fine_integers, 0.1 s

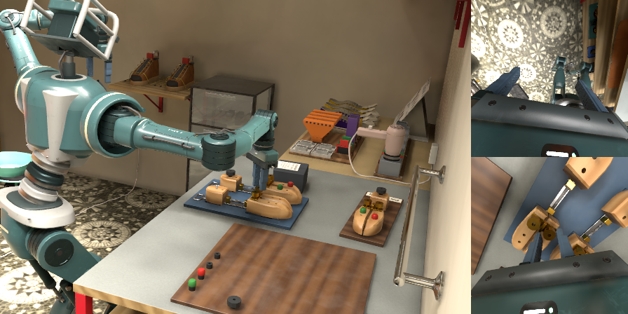R 444 -417 96, 0 0 -100, 25 97 0, 30. L 301 288 317, 0 0 -100, 0 -100 0, 110. Base. Camera -756 -1481 728, 68 66 -32, 72 -69 7
44450,-41700,9598,3897,31150,-3,2959,30079,28840,31668,-31412,4,-9,11000,0,0,0

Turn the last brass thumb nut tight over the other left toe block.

44443,-41705,9283,-1505,31339,-59,2959,30082,28848,31620,-31416,-1,-5,11000,-3,0,0
